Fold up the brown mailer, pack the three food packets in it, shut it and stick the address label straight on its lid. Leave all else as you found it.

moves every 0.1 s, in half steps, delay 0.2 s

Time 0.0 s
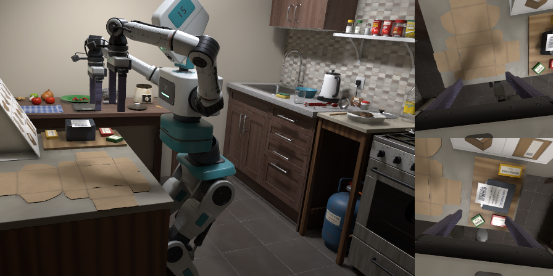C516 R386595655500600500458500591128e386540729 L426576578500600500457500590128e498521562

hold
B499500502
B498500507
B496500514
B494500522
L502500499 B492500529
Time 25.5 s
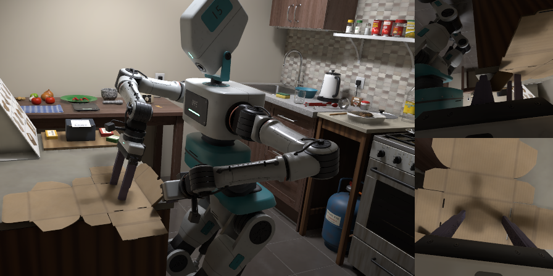C516 R438634531478597489457500590109e429557608 L479628515466558574409501458000e574574473

L430478492
L443506483e451488486
L480504489e490494496
L521492493
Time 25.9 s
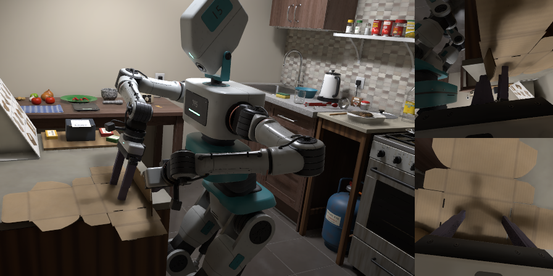C516 R438634531477597489458500591109e429557608 L468621513467558574409501458000e564573470

L558506478
L578532459501498502510e574518528
L585538458506500504500e572522533
L574528469509500505540e559520532
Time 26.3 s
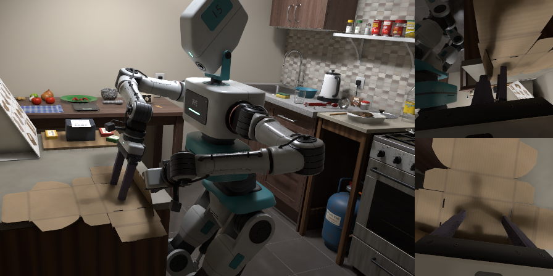C516 R438634531477597489458500591109e429557608 L472622511466557575409501458000e568573471

L535514481
L494506492502500499540
L469504504501502497540
L460504512501500497535
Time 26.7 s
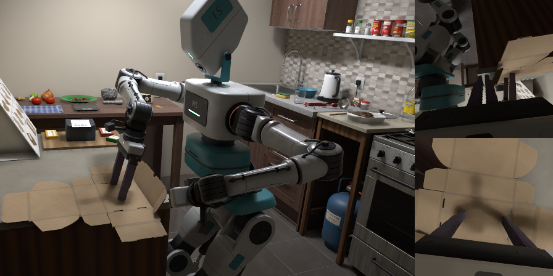C516 R438634531477597489458500591109e429558608 L486627505463553577409499458030e579576476

L450502525500500500500
L445502540500500500496
L454502556
L464502560500500500460
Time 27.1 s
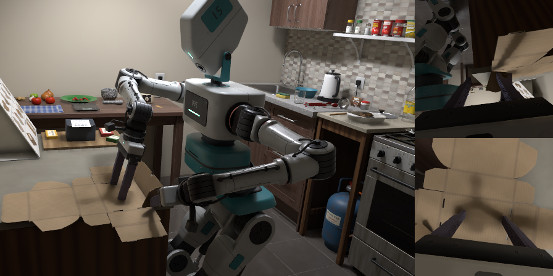C516 R438634531477597489458500591109e429558608 L477627509464553577409500458074e571575472

L475500539500500500460
L480502508500500500470
L482502494e482492494
L484502492500500500490e484492494
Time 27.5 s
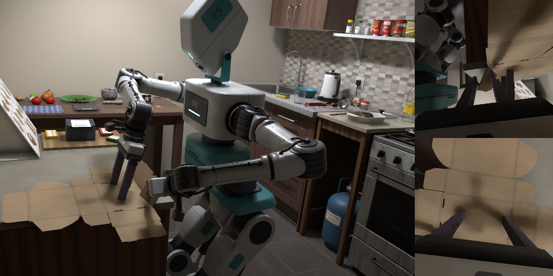C516 R438634531477597489458500591109e429558608 L470627518464553577409500458031e567574471

L486502493e490496496
L494504496502500499497e495500498
Le497500497
L499504498501500497540
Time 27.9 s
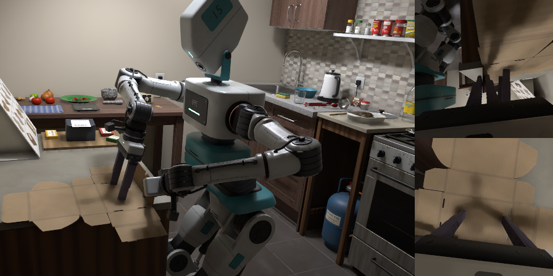C516 R438634531477597489458500591109e429557608 L467627517464553577409499458011e564573470

L502504499499502498540
L504504500499502498540
L504502500502502499538
L504500500
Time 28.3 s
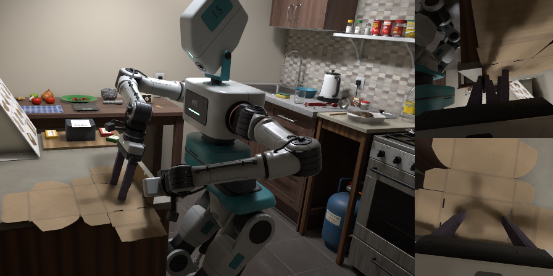C516 R438634531477597489458500591109e429557608 L467627517464553577410499457018e564573470

L502500499500500500500
hold
hold
L497502499
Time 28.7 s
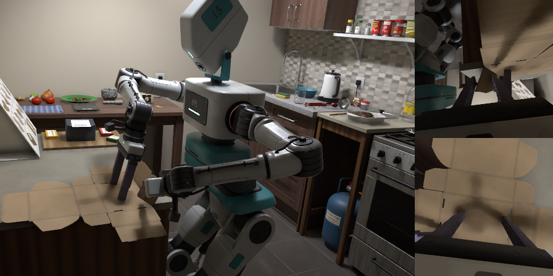C516 R438634531477597489458500591109e429557608 L468627518464553577409499458056e565573470

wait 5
L498504501
hold
L497502499
hold
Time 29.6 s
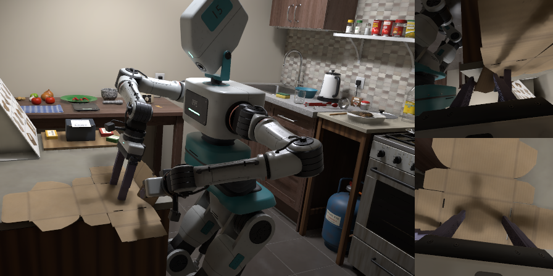C516 R438634531477597489458500591109e429557608 L468628518464553577409499458056e565573470

L500498494499500498500
R499528503498500505500 L507484475497500497500
R498526501496498510500 L515466453492500497500
R498526501495498513500 L522452432489500494500
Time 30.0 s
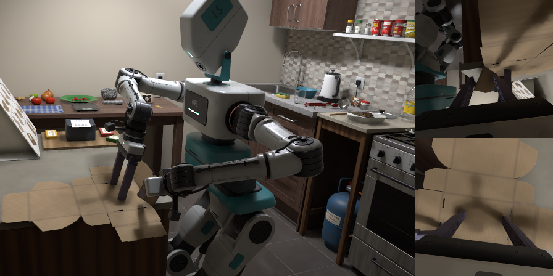C516 R438634531477597489458500591109e429557608 L469627517464554577409500458056e565573470

R496526502495498513500 L521444420488500492460
R496526502495498513500 L501456409485500491460
R496526500495498513500 L476474406484500492460
R496526500495498513500e502508495 L449492409485500491460e427472480
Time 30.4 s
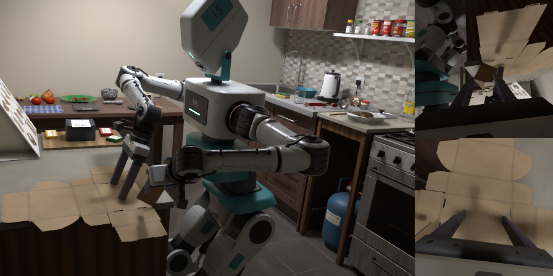C516 R438634531466593484458500591109e430555608 L473616502466561571410500457056e569572471

R494524500495498513500e505498496 L433506411485500491467e410466481
R493524499495498513500 L421520418486500493500e399472486
R493524499494498511500 L416532429490498496500e395482492
R493524499496498506500 L411546442495498498500e392494500
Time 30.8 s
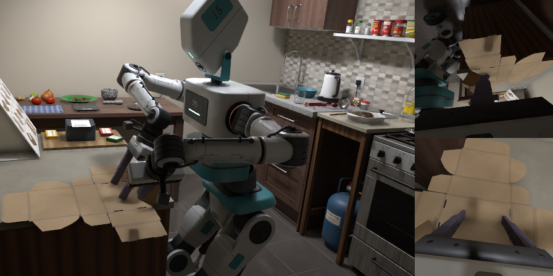C516 R438634531456587479458500591109e432553607 L462614483470571564409500458000e555567468

L410558455e386506506
L420574468e399526512
L437588479e419544514
L463616489e447562513
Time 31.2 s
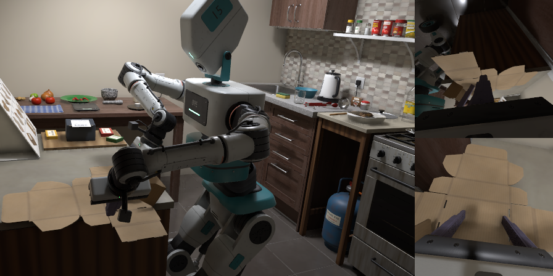C516 R439634531452584477458500591109e433551606 L444623472471573562410501457000e531566467

L480630508e471568508
L469600556
L450550599
L450498594
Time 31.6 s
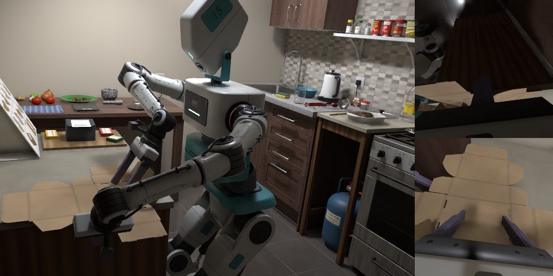C516 R439634531452585477458500591109e433551606 L437646473471573562410501457000e518578470

L468464563500500500500
L480450536510500504500
L484456520521500509500
L484464502526500511500
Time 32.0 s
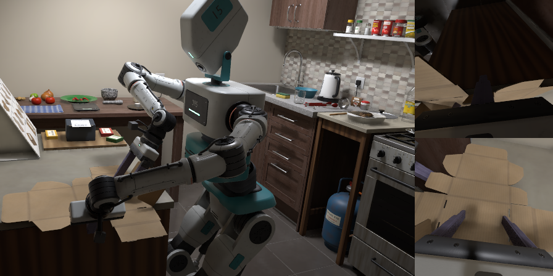C516 R439634531452585477458500591109e433551606 L429644490470572562410500457000e518578470

L484466498524500512500
R493526499 L492458501516500508500e504514500
L504448505e524504494
L520448511
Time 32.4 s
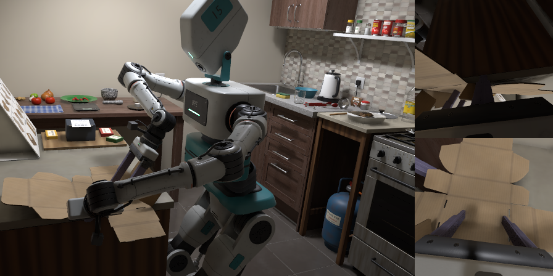C516 R438634531451584478459500591109e433551606 L427636491466559573410501457000e517580471

L528452516
L536454529
L539460538
L541474541
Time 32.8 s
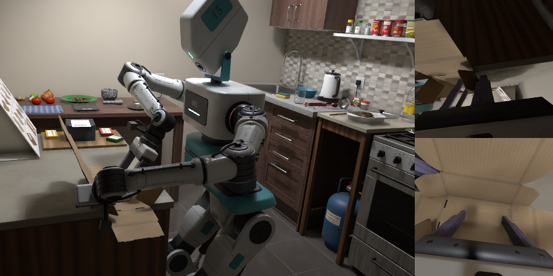C516 R438633531451584477458500591110e433551606 L433625495465558573410500457000e528579468

L537490532
L514492514
L488498486
L473518451
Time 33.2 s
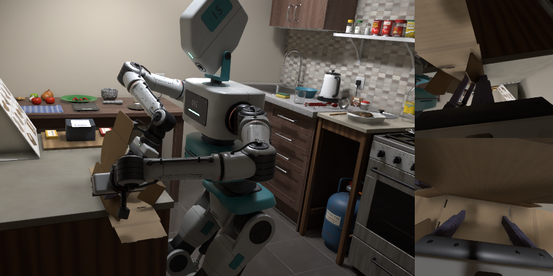C516 R439633531452584476456501590110e432551607 L439622499463559572410498455000e536577467

L472534423503500497510
L473536420504500498500
L471524430507500501500
L482516451508500503530
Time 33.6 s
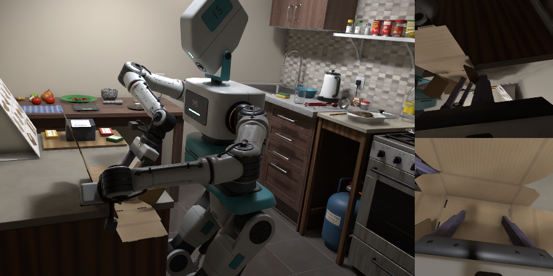C516 R439634531452584476456500590109e433551606 L433626486465556575410500457009e523580469

L507512486
L523510514499500498540
L519506529499500498535
L509504544500500500518
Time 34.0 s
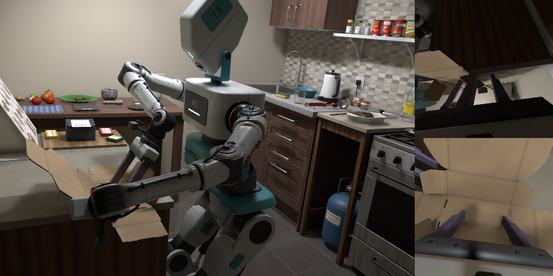C516 R439634531452584476456500590109e433551606 L433627481464553577410500457050e517583471

L502504558
L493504566
L477504570
L476504558502500499460
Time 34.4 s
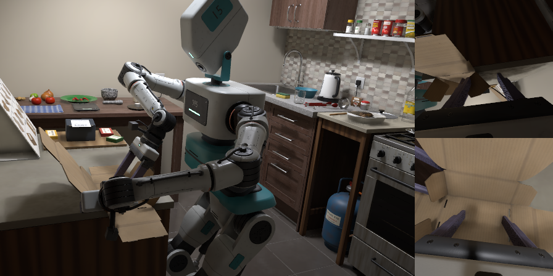C516 R439634531452584476456500590109e433551606 L435627492464553576410500457078e527582468

R494526500501500497500 L496502536502500499460
L514502518500500500460
L520502511
L516502508500500500460
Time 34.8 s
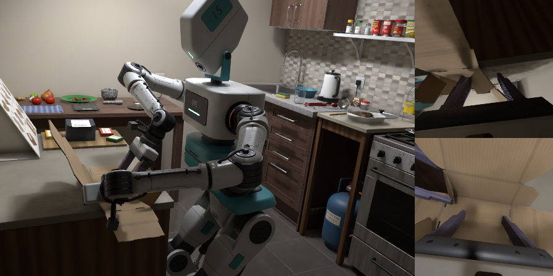C516 R438634531451584477457500590109e433551606 L434627503463553577410500457062e531583468

L510504504499500498490
L503504501499502498490
L502504499500502500490
L500504500502500499490
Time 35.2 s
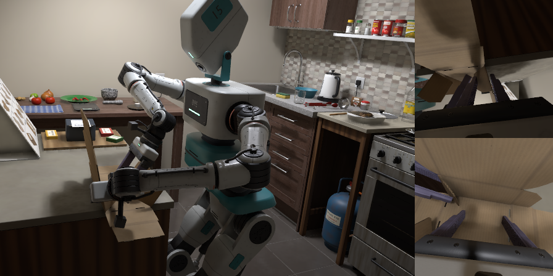C516 R438634531451584477457500590109e433551606 L436627504463554576410500457039e534582467

L499504498502500499469
L499504498500500500500
hold
hold
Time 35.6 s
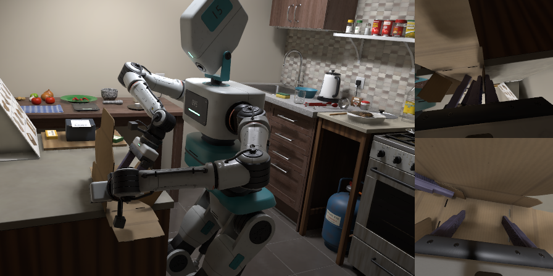C516 R438633531452584477457500590110e433551606 L436627504464553576410499457007e533582467

hold
R500496504 L501504502
R506466510500502496460 L498504501
R506440524492508486460 L495504498
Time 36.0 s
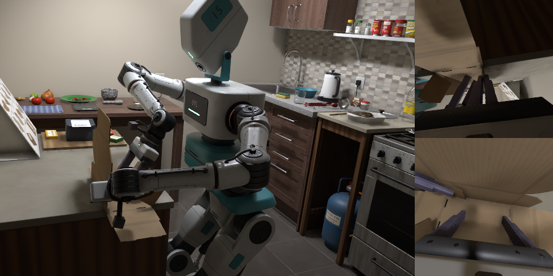C516 R439633531452585477456500590110e433551607 L436627504464553577409500458006e534582467

R502436540483516470460 L495506498500500500500
R490452554473522455460e433500621
R482470562468526444460e428524651
R477480566466530438500e437550667
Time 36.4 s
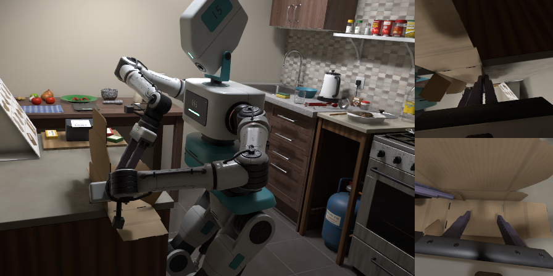C516 R439622537464589472465514592070e428548616 L436627504465553577409501458006e533583467

R475484565466530438500e458562669
R469490561470532439500
R463498557478536436500
R454506551484538435500
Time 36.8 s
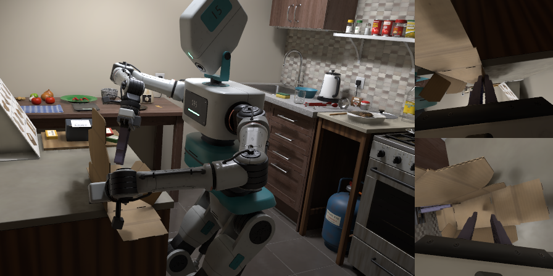C516 R433617553500587451505549587040e414560658 L436627504465552578409501458006e532583467

R446508548487538436500
R445510545488538436500
R441514542488538436500
R436518529491538437500
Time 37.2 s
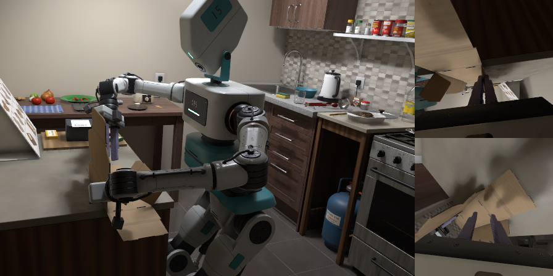C516 R423618564524575438552543573040e417574679 L436627504465552578409501458006e533583468

R427520511494538440500
R416524481499536444500e492530471
R417528452502532452500e480524437
R449528424504522468500
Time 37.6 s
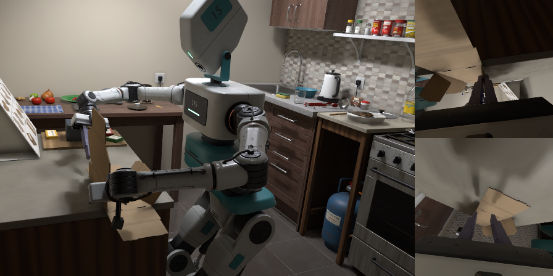C516 R409622567535559427582519554040e420581684 L436627504465552577409501458006e533583468

R488524410503512486500
R525516440500506496500
R544508482500502500518
R554502499
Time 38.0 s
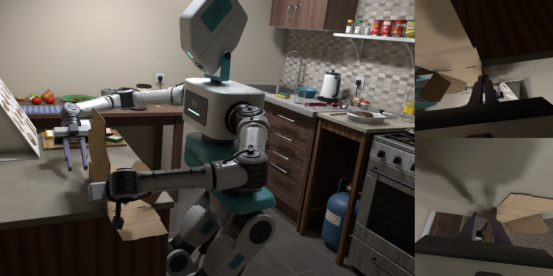C516 R401627552537553423590499543040e416586668 L436627504465552578409501458006e532583467

R559500491501500502522
R560500473
R557500459500498500500e493492479
R545500442500498500491e491494456
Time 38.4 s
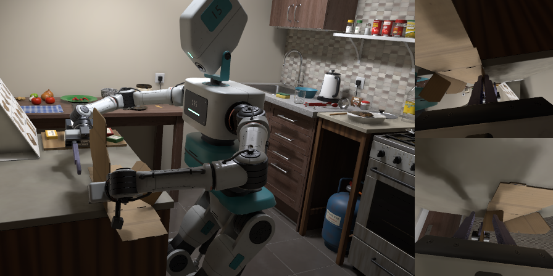C516 R414628549535553423591500542062e416586671 L436627504465552578409501459006e532583468

R530500436500500500460e490496446
R511502454500500500460
R499502483500500500464
R492500497
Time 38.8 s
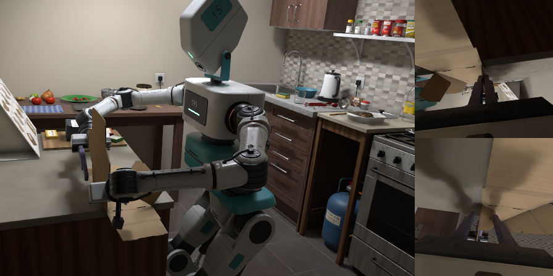C516 R421628538536553424590500543045e415585663 L436627504465552577409501458006e532582468

R496498500500500500487
hold
R498500501
R503502501 L497504497497498499500
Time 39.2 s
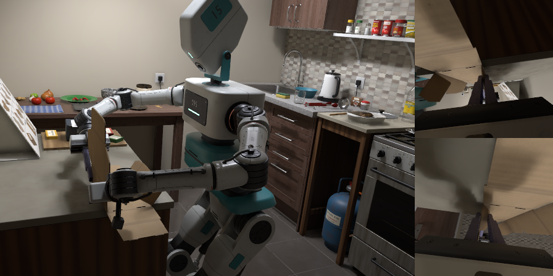C516 R420628537536553424590500543012e414585661 L436627504465552578409501458006e533583468

R503502501498502501540
R500500500498502501540
R497500497500500500540
R494500496500500500540
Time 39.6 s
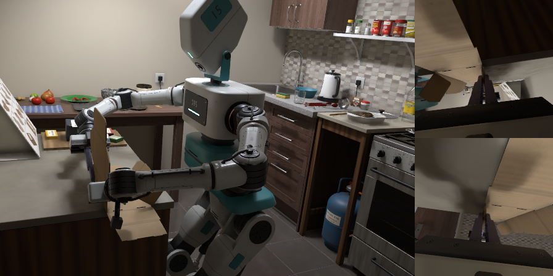C516 R420628537536553423591500542009e415586662 L436627504466553578409501459006e532583468

R492500497500500500539
hold
hold
R497502499
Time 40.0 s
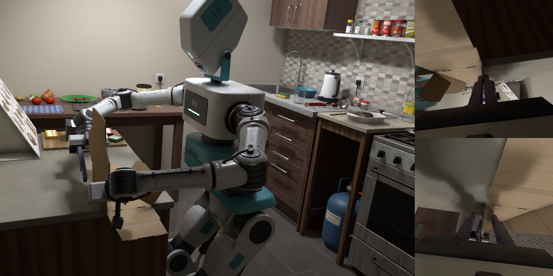C516 R419627537537553423590500543053e414586660 L436627504465553577409501458006e532583468

hold
hold
hold
R490482522500498500500
R478464546500496500500
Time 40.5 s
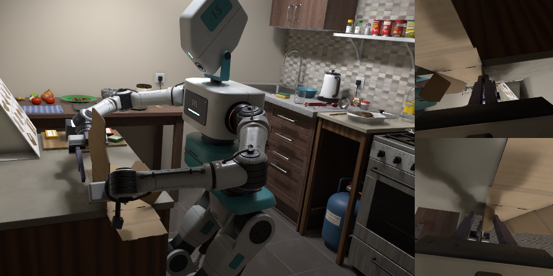C516 R419628537537553423590500543056e414586660 L436627504465553577409501458006e532583468

R469448567500494500500
R472446579500490500460
R493456592500488500460e512476564
R520474596500488500460
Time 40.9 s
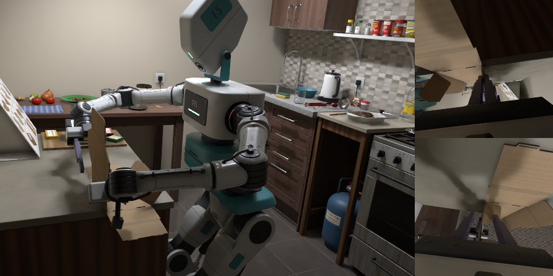C516 R414619548539553425589500546056e415583670 L436627504465553577409501458006e532583468

R546496591500490500500
R567514583502490499460
R580526573502490499480
R587532564500488500500
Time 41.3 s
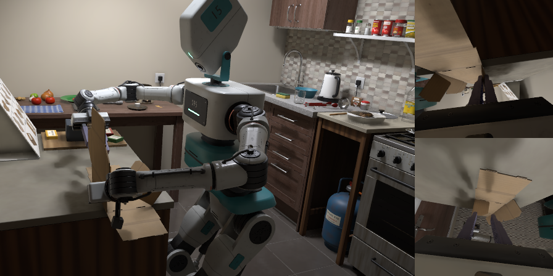C516 R420615568544553428585501552020e421581687 L436627504465553577409501458006e532583468

R592538550500488500500
R594538533501490497500
R588536494501492497500e502508499
R573532457500496500529e481510469
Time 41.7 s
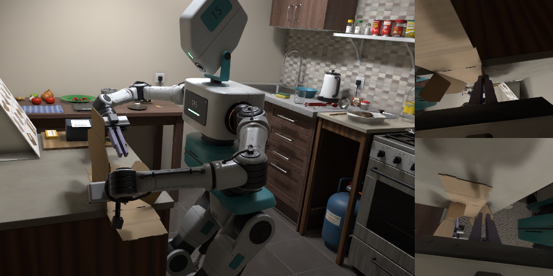C516 R436621579548553431582501558011e427582697 L436627504465553577409501458006e532583468

R536518457500500500500e479508465
R501508467500504500540
R483506459500510500540 L497504514
R486502456500514500540
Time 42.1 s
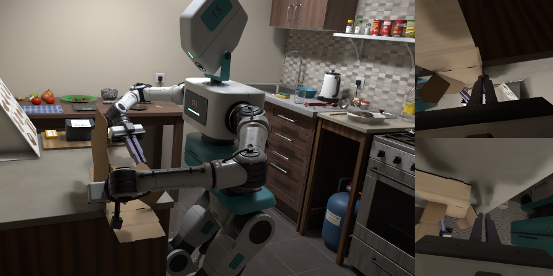C516 R451627576551553433580500561008e426584696 L436627502465554577409500459007e532582468

R490500444500516500524
R498500432500516500521
R513502427500516500500
R524500434500516500460e473476444
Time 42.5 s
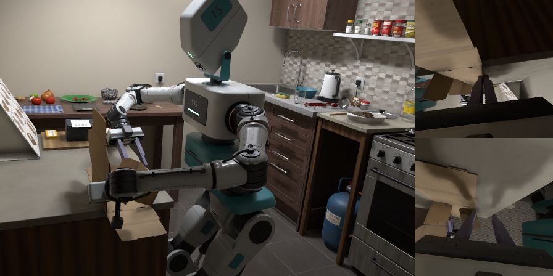C516 R448627566545553428585500553050e423584689 L436627503464553577409501458006e532582468

R515498459500508500460
R497498482500502500460
R483502490500502500490
R484502492500500500490
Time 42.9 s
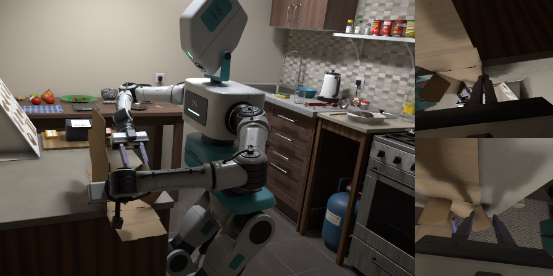C516 R452627553538553424589500545042e418581678 L436627503465553577409501458006e532583468

R487502495500500500477
hold
R495500498
R497500499500500500540
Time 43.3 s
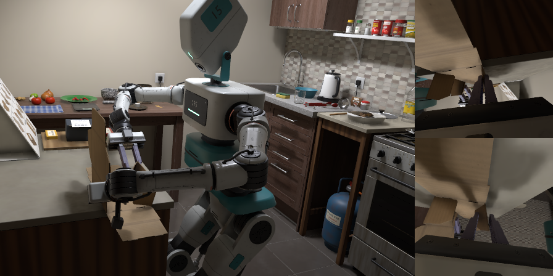C516 R449628552538553424590500545022e417582677 L436627503464553577409501458006e532583467

R503500501500500500540
R505500502500498500540
R508500503500498500540
R506500504500500500529
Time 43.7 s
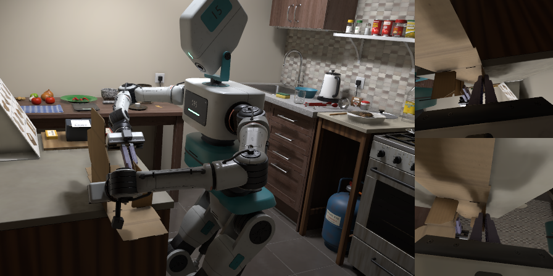C516 R448627551537553424590501544009e417582677 L436627503465553577409501458006e532583468

hold
hold
R500502500500500500497
hold
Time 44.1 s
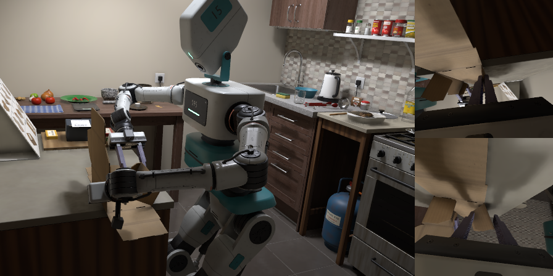C516 R450627552537553424590501544057e417582678 L436627503465553577409501458006e532583468

R500500500501500497509
hold
hold
hold
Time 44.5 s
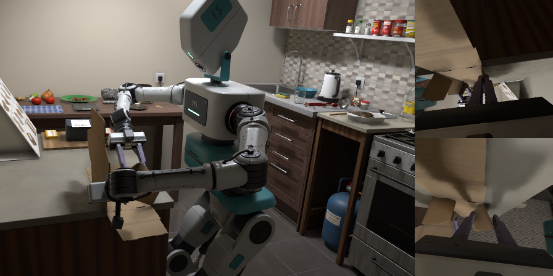C516 R450627552537553424590500544054e417582678 L436627503465553577409501458006e532583467

hold
hold
hold
R487482521515500509500
R469462545532500519500
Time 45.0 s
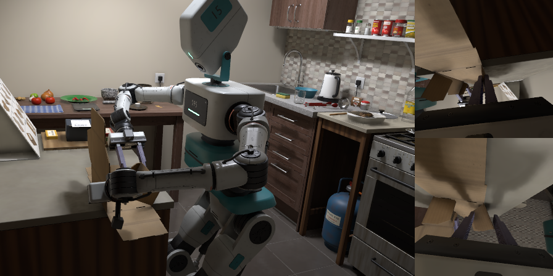C516 R450627552537553424590500544056e417582678 L436627503465553577409501458006e532583467

R455444564546500527500
R447436565553500530526
R442432526559500534500e496380413
R445440477559500534500e500380355
